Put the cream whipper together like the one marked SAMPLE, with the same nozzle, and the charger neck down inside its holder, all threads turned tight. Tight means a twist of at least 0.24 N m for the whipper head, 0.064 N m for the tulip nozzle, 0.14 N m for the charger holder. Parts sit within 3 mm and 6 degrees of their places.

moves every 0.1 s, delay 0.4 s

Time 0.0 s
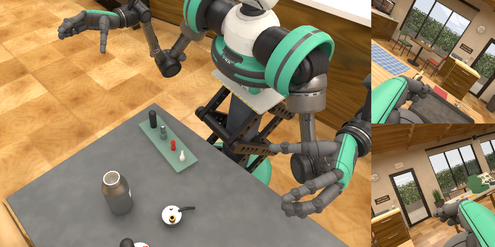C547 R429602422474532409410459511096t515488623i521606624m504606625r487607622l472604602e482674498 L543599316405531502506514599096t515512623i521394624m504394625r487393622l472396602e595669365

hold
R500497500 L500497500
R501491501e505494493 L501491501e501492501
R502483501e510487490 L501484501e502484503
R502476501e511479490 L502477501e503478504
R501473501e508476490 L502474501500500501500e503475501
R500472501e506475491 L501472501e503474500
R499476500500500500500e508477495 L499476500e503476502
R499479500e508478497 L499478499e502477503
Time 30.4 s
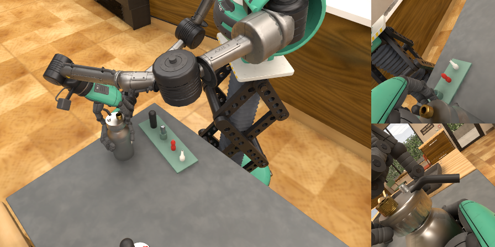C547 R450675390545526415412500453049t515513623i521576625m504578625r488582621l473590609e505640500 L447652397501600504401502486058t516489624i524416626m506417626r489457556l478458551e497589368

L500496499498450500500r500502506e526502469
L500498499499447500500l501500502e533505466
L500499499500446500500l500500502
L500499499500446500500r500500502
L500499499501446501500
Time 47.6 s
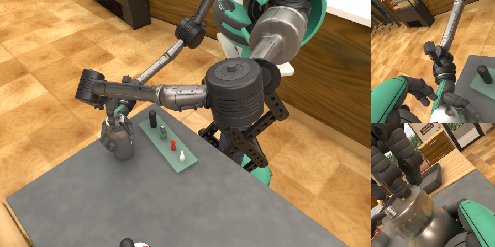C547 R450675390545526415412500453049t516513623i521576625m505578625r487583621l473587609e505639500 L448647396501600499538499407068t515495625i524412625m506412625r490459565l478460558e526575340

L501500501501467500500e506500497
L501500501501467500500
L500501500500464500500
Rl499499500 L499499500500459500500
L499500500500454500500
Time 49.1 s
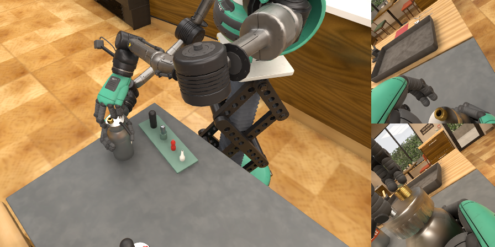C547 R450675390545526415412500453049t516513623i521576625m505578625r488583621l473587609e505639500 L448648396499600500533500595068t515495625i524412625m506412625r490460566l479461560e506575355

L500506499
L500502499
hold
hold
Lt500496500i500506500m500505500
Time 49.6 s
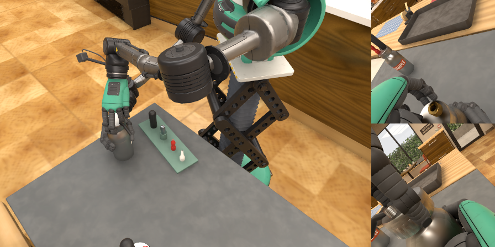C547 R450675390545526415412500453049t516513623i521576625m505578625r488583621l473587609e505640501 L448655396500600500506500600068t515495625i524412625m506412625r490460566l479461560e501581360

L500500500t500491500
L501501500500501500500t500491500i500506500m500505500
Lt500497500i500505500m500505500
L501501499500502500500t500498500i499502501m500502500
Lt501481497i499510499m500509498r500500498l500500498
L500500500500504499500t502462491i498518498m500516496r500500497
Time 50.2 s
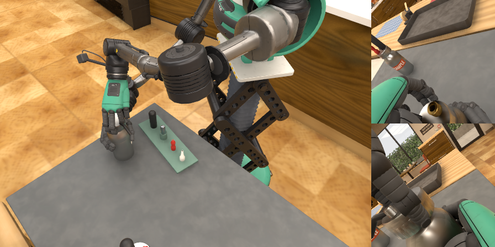C547 R450675390545526415412500453049t516513623i521576625m505578625r488583621l473587609e505640500 L448655396500600500506500600057t515489625i524417625m506417625r490460566l479461560e502581360

L500500500499509499500t503455486i498523496m500520494l501500497
L500500499499520500500t502462489i498520496m500517495r500500497
L499499499500532500500t501466491i498519497m500517496r500500497l501499497e514489484
L499499499500543500500t501474495i498515498m500513498
L499499499500550500500t500482497i499511498m500509498r500500497l500500498
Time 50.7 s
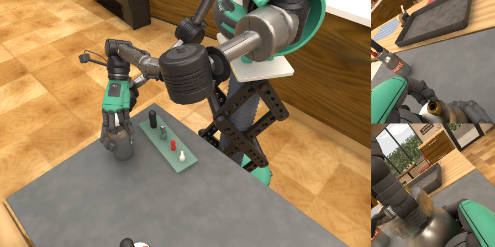C547 R450675390545526415412500453049t516513623i521576625m505578625r488583621l473587609e505640500 L448655396500600500514500599051t516486624i524420626m506420625r490460564l479461557e502580359

L500500499500553500500t500486498i499509499m501507499r500500497l500500498e536488469
L500499499500554501500t500490499i499507499m501505499l500500498
L500499500500555500500t499492500i499505500m501503500r499499498l500499498
L500499500500554500500t499493500i499504500e534492481
L500499500500549501500t499489499i499506500m500504499r499498499
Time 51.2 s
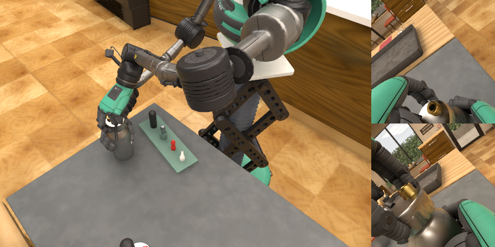C547 R450675390545526415412500453049t516513623i521576625m505578625r488583621l473587609e505639500 L448656396501600500579500562052t515487624i524420625m506420625r491460559l479460554e514575347

L500499500501544500500t500484498i499509499m500508498l500499500e514488493
L500499500501539500500t501477496i499513498m500512497e504482501
L499499500501533501500i499514498r500499499l500499499
L498499499500528501500t501479497i499513499m500511498r500499499e499495501
L498498499500525500500t501482497i499511499m500510498e500511498
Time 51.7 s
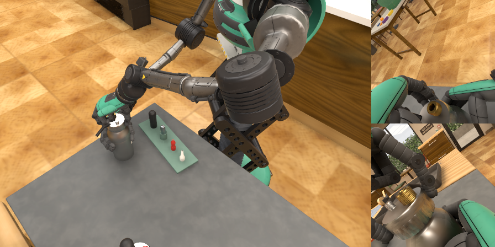C547 R450675390545526415412500453049t516513623i521576625m505578625r488583621l473587609e505640501 L448656396501600499597499476053t515487625i524419626m506419625r490459557l479459552e529571339

L499499499500527500500t500485498i499510499m500508499r500499499e501522498
L499499499500532500500t499486498i499509499m500507499e501529498
Rm500485496r500492499l501499500 L500499499500537500500t499487499i499508499m500506499e495532502
L500500499500541499500t499488499
L500500499499547499500
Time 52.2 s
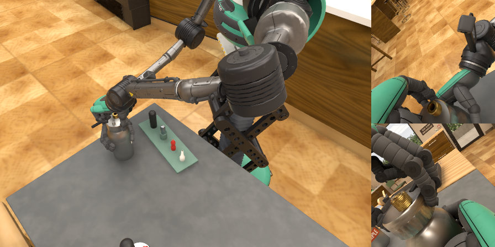C547 R450675390545526415412500453049t516513623i521576625m505578625r488583621l473587609e505639500 L448656396500600499571499430052t516487625i525420626m506420625r490457556l478458551e528571339

L500500500499553499500t499487498
L500500501499555499500t499486498
L500500501499553499500i499509499m501507498e460505532
L501500500499550499500
L501499500499542499500
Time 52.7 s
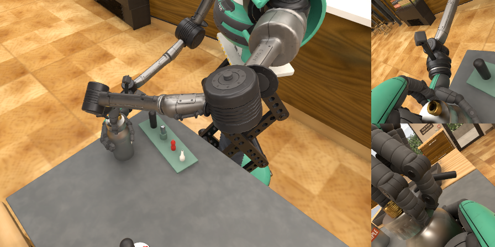C547 R450675390545526415412500453049t516513623i521576625m505578625r488583621l473587608e505639500 L448656396500600500500500400053t516487625i525419626m506419626r490457556l478458551e519582344

L501499500499530499500t500485498m500507499
L500499500499518500500
L500499500499508500500
hold
hold
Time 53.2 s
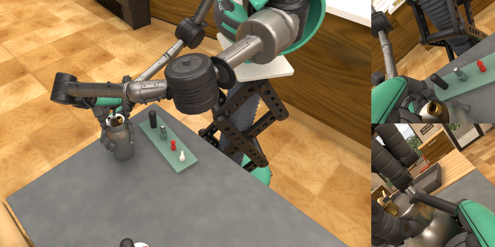C547 R450675390545526415412500453049t516513623i521576625m505578625r488583621l473587608e505639500 L448656397500600501429501430053t515488624i524420625m506420625r490457556l478458551e503585358

Lt501491499i499505499m500504499
Lt500499500i500501500m500501500
L500499499500499500500t500501500i500499500m500499500
L500498499500498500500t500501500i500498500m500498500
L500494500500498500500t500502500i500498500m500498500
L500490500500497500500t500503500i500497500m500497500e502492496
L500486500500489500500t500506500i500494500m500494500r500501502l500501501
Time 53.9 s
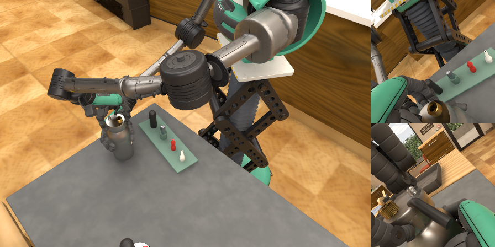C547 R450675390545526415412500453049t516513623i521576625m505578625r488583621l473587608e505639500 L448656396500600500424500435055t515489624i525419625m506419625r490457556l478458551e502585360

L500485500500480500500t500504500r500501504l500502505
L500487499500467500500i499497500l500501504
L500491499500457500500i499499500r500502506l500501503e531494471
L500495499501450501500r500501505l501502503e536493469
L499498499501448501500r500501505l501502503e539492471
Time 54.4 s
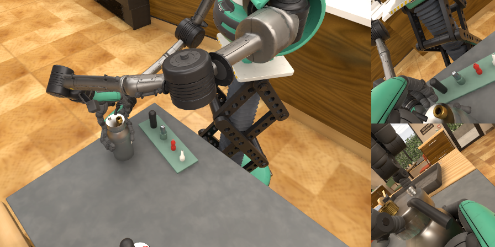C547 R450675390545526415412500453049t516513623i521576625m505578625r488583621l473587608e505640500 L448650396500600500436500423067t515494624i525413625m506413625r490458558l478459552e505582356

L500500499501447501500r500500502
L500499499501447501500r500500502l500500502
L500499499501452501500
Rl499499500 L500499500501459501500l500499501e520487491
L500500501501462501500
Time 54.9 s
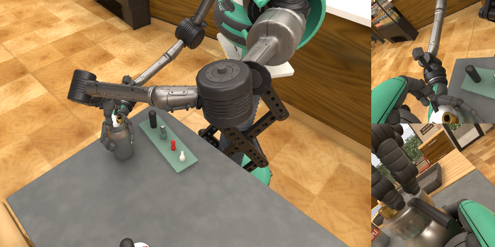C547 R450675390545526415412500453049t516513623i521576625m505578625r488583621l473587608e505640500 L448648396501600499518499402068t515495624i524412625m506412625r490460565l479462558e523579341

L500500501501464501500
L501500501501465500500e507506498
Rl500498501 L501501501500463500500e505517498
L500501500500457500500e498520501
L499500499500453500500
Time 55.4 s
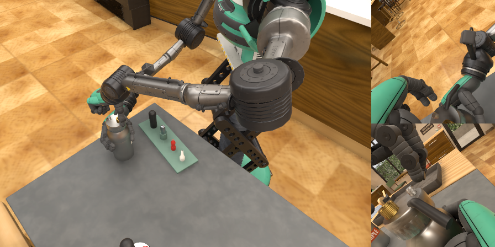C547 R450675390545526415412500453049t516513623i521576625m505578625r488583621l473587608e505640500 L448648396500600499581499442068t515495624i524412625m506412625r490460566l478461559e534573337

Rl500499500 L499500500500449501500
L500502500500448500500
L500505501500449500500e461508521
L500508500499453500500
L500513500498465499500
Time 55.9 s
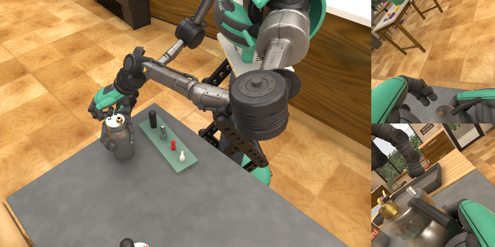C547 R450675390545526415412500453049t516513623i521576625m505578625r488583621l473587609e505639500 L448648396500600500599500516068t515495624i524412625m506412625r490460566l478461559e530581338

L501517500499477499500
L501515500499488499500
L500510500
L500506500
hold
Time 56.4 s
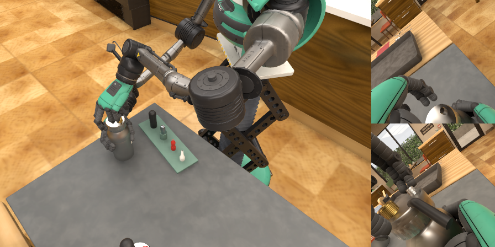C547 R450675390545526415412500453049t516513623i521576625m505578625r488583621l473587609e505640500 L448653396499600500564500577068t515495624i524412625m506412625r490460566l478461559e515586348

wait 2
Lt500495500i500506500m501506500
Lt500489500i500511500m501511500
L500499500501501500500t501494500i500503500m500503500
Lt501479497i499509499m500509498r500500498l501500498
L500499500501502500500t503464492i499517498m499515496r500500497
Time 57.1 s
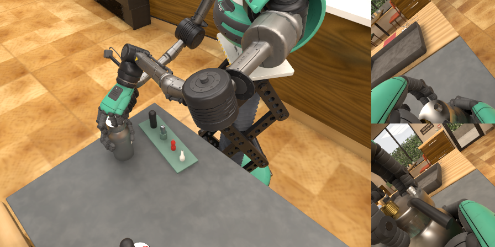C547 R450675390545526415412500453049t516513623i521576625m505578625r488583621l473587609e505640500 L448656396500600499561501579068t515495624i524412625m506412625r490460566l478461559e514588349

Lt504455486i498524496m499521494l501500497
L499499499500501500500r500500497
L499499499500503500500t504455485i498526495m500523494r500500497l501500498
L499499499500511500500t503460487i498523495m500520494l501500498
L499499499500520500500t502466491i499519497m500516496r500500497l500500498
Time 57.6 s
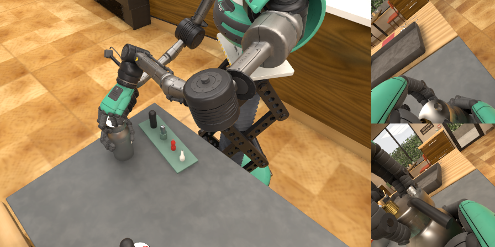C547 R450675390545526415412500453049t516513623i521576625m505578625r488583621l473587609e505640500 L448656396500600501563500578052t515486624i524419625m506420625r490460564l479461557e515588348

L499499499500534500500t501474494i499514498m500512497l500500498e524491483
L499499500500546500500t500481497i499510499m500508498r500499497l500500498
L500499500500552500500t500486498i499508499m500506499r500499497l500499498e534486480
L500499500500554500500t500489499i499506499m500504499
L500499500500549500500t500490499r500499498e522487489
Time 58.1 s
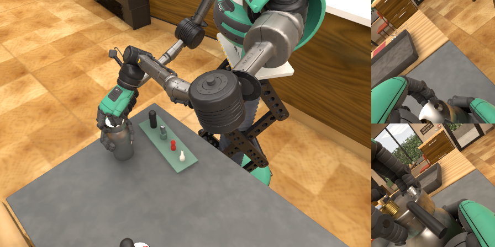C547 R450675390545526415412500453049t516513623i521576625m505578625r488583621l473587609e505639500 L448656396500600500578499563051t515487624i524420625m506421625r490460560l479461554e520586344

L500499500501543501500t500484498i500509499m500507499l500499500
L500499500501539501500t500475495i499515498m500512497r499499500
L500499499501536500500t502463490i499521496m500518495l500499500
Rl501499500 L499499499500534500500t502462490r499499500
L499499499500534500500t502465491i498521497r500499499l500499499
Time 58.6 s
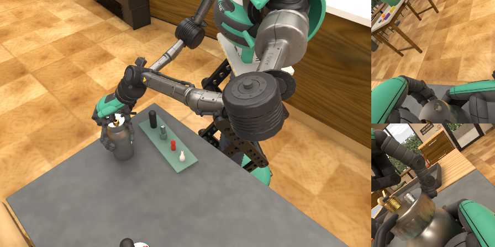C547 R450675390545526415412500453049t516513623i521576625m505578625r488583621l473587609e505640500 L448656396501600499598499479053t515487624i523419625m506420625r490459557l479460552e533580337

L499499500500536500500t501467492i498519497m500516496e486502506
L500499500500539499500t501471494i498516498m500514497
L500499500500543499500t500477496i498514499m500512498
L500500501500549499500t500480497i498512499m500510498e469510518
L500500501500553499500t499484497i499511499m500509498
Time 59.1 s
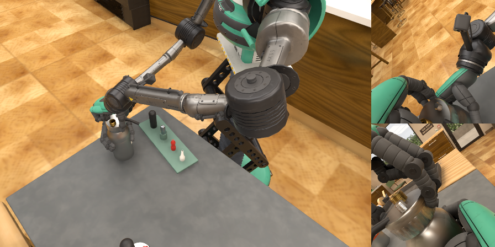C547 R450675390545526415412500453049t516513623i521576625m505578625r488583621l473587608e505640500 L448656396500600499565499424051t515486624i524419625m506420625r490457557l478458551e530579338

L501500501500554499500t499485498i499510499
L501500501500553499500t500482497i499513498m500510498e460505533
L501500501499547499500t501475495i499516498m500513497
L501499501498540499500t502470493i499518497m500515496
L501499500499534500500t503469493
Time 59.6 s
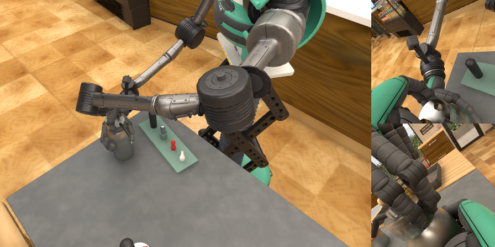C547 R450675390545526415412500453049t516513623i521576625m505578625r488583621l473587608e505639500 L448656396499600500486500401052t515486624i524419626m506420625r490457556l478458551e514584348

L501499500499531500500t503470493e482497521
L501499500499529500500t502471494i498516498m500514497
L501500500499529500500t500472494m500512497
L501500500499529500500t498473495i499515498m500511498
L500500499499529500500t496475495i500514498m501509498
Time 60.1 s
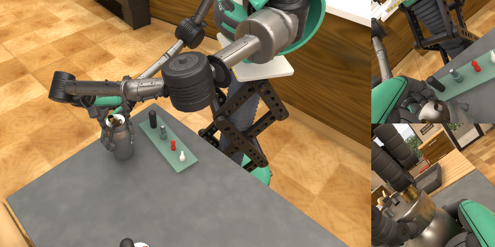C547 R450675390545526415412500453049t516513623i521576625m505578625r488583621l473587608e505640500 L448656396500600501422501438051t515487624i524420625m506421625r490457556l478458551e501585362

L500500499499527500500t494476495i500513498m501508498
L501500499499525500500t493477496e494494509
L500500500500519500500t491477495m502509498
R500501501 L500499501500513500500t490474495i500513499m502511498
Lt489473494m502512497
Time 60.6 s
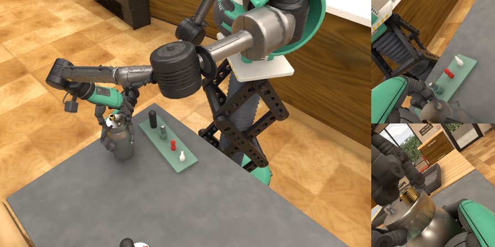C547 R450675390544526414411500454049t516513623i521576625m505578625r488583621l473587608e505640500 L448656397500600501401501484051t520487625i523419625m505422625r490457556l478458551e496584369

Lt488472494i500513498
Lt488473494i499512498
Lt487475494i499511498m501512497
Lt493483497i499507499m501508498
Lt497495500i500502500m500502500
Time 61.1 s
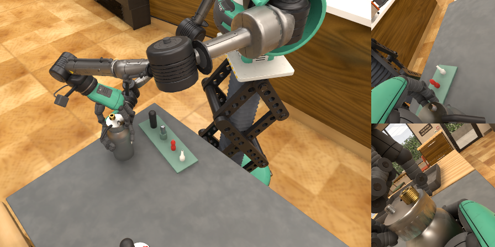C547 R450675390544526414411499454049t516513623i521576625m505578625r488583621l473587608e506640501 L448656396501600500400501506050t521487624i524422625m506421625r490457556l478458551e495583371

Lt500501500i500499500m500499500
Lt500501500i500499500m500499500
L499497502500500501500t499501500i500498500m500498500
L500491502t499502500i500498500m500498500
L500485501500497500500t498505500i500493500m500494500r500501502l500501501
L500480500501491500500t496505500i499493500l501502503
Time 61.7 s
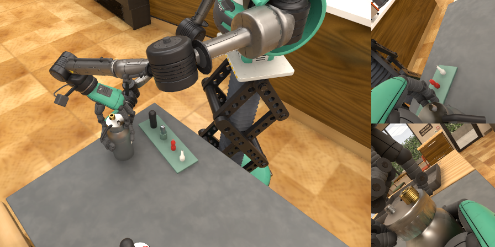C547 R450675390544526414411500454049t516513623i521576625m505578625r488583621l473587608e505640501 L448656396501600500400501507054t521489625i525420625m506419625r490457556l478458551e495583371

L501480499501481500500t495503500i499496500m501497500r500502506l501502506
L502484499500467501500t496500500r500501504l500500504e512494481
L503490500500455501500l500501503e518496474
L504494500501448501500r500500502l500500502e527499466
L506496499502445502500e535500460
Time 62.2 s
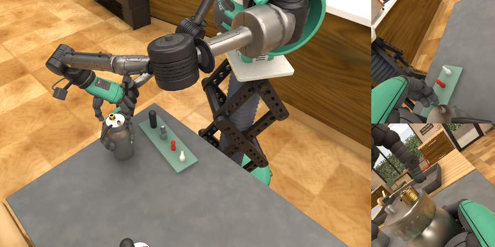C547 R450675391545526415412500453049t516513623i521576625m505578625r488583621l473587608e505639500 L448648396500600500400500493066t518494625i524413625m506413625r490459559l478460554e496580367

Rt501541490l499499500 L507497499503443502500r500500502l501500502e542499458
L507498499503443502500r500500502e548497460
L508498499504443502500r500500502e551497464
Rl500498501 L508498500504444503500r500500502l500500501e553496469
L509500500504446503500e552495475
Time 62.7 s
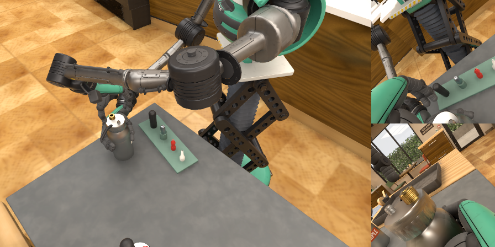C547 R450675390545526415412500453049t516513623i521576625m505578625r488583621l473587608e505639501 L451645396497600499444497417065t516493625i524413625m507414625r490459563l478460558e511579350

L509500500504449503500
Rl500499500 L508499501504455503500
L508499502504461503500
L507500502504464503500
L508501501504465502500r500501500
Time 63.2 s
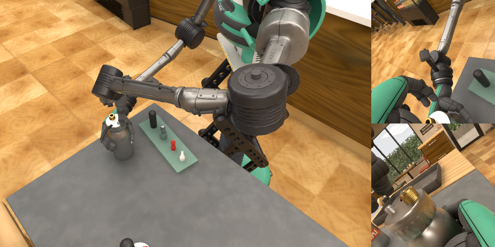C547 R450675390545526415412500453049t515513623i521576625m505578625r488583621l473587609e505640501 L455645396495600499539501408065t516493625i524413625m507414625r490459566l478461559e536576336

L508501501503465502500
L508501501503464502500
L509501501504461502500
L512502501505456503500
L514503501506451504500
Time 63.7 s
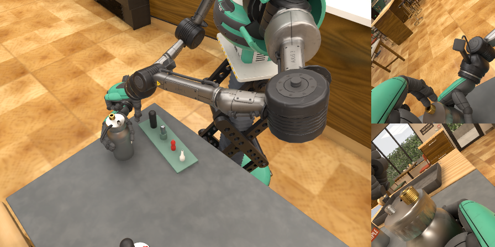C547 R450675390545526415412500453049t515513623i521576625m505578625r488583621l473587608e505640501 L459645397491600499588508453065t516493625i524413625m507414625r490460566l478461559e548577333

L516504502507448505500
L521506502507446504500e455515514
L527510503508446503500e452518519
L534515502507450500500e459521521
L540522502505458495500
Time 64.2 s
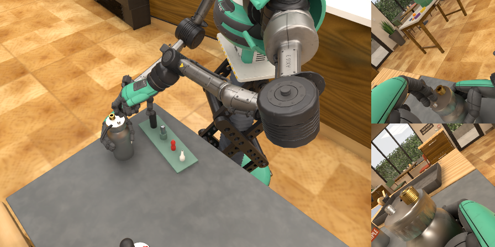C547 R450675390545526415412500453049t515513623i521576625m505578625r488583621l473587608e505640501 L466646397485599500594514532065t516493625i524413625m507414625r490460566l479461559e542582334

L540528502504469491500
L535535502502481488500
L527536502501490488500
L517529501500496491500
L508518500500499494500
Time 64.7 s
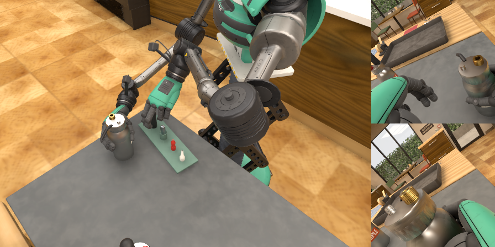C547 R450675391545526415412500453049t515513623i521576625m505578625r488583621l473587608e505640501 L483654399487599500541505591065t516493625i524413625m507414625r490460566l479461559e526593342

L503508500
hold
hold
hold
L500503500t499496500i500504500m500505500
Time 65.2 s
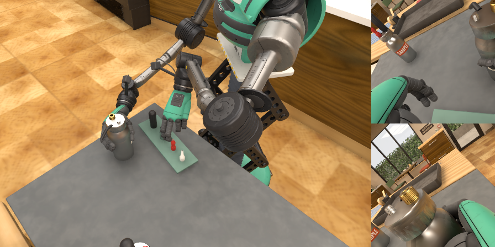C547 R450675390545526415412500453049t515513623i521576625m505578625r488583621l473587608e505640501 L492667399500600500533500594065t516493625i524413625m507414625r490460566l479461559e525599345

L500507499t499491500i500510500m500510500
L501514499t500489500i500512500m500512500
L501521499t500490500i500512500m500512500e498505503
L501527500t500490500i500512500m500512500e497507505
L500529500t500490500i500513500m500512500
L500527500t500489500i500513500m500513500
